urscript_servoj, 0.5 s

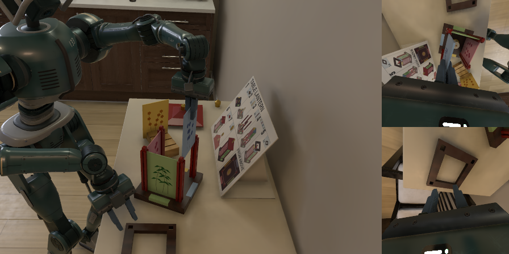R joints 87 51 -99 97 -109 62 -102, 554 -245 126, 38 6 -93, 39 89 22, 36. L joints 109 -1 -101 37 -70 99 -45, 589 39 330, 0 0 -100, -99 -13 0, 2. Torso joints 414. Base. Camera 981 -742 895, -37 73 -57, 88 48 5
servoj([1.5180, 0.8916, -1.7196, 1.6990, -1.8954, 1.0889, -1.7862]) # right
rq_move(171) # right
servoj([1.9037, -0.0186, -1.7643, 0.6424, -1.2142, 1.7226, -0.7851]) # left
rq_move(250) # left
set_torso([0.414])
set_base([0.000, 0.000, 0.0000])

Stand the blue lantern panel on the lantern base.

servoj([1.8740, 0.0051, -1.7717, 0.6989, -1.2259, 1.6800, -0.7587]) # left
rq_move(254) # left
set_base([0.000, 0.000, 0.0001])
